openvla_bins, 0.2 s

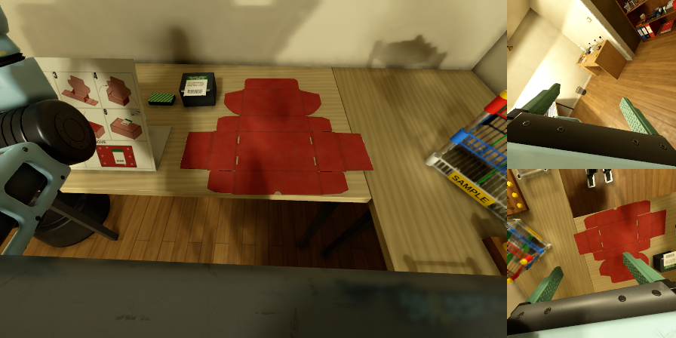R 243 -262 279, 0 56 83, -100 -3 2, 110. L -469 -108 84, -42 87 -26, -28 15 95, 110. Base. Head 2 56. Camera 1334, 0 -56 -83

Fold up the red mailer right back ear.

128 128 128 128 128 128 255 149 117 127 87 141 114 255 128 128 128 128 128
